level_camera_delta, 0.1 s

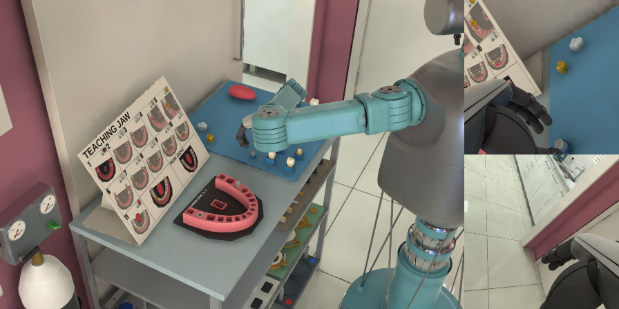R 731 861 1729, 0 100 0, -31 0 95, 96, tips 15 -12 123, 21 106 124, 4 106 125. L 76 1067 1387, 0 100 0, 100 0 -1, 30, tips 15 -24 124, 24 -69 125, 6 -70 126. Base. Camera 1133, 0 63 78, 100 -1 0

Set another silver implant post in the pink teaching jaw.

L499516499500500500480t500491500i500509500m500509499 B500500500
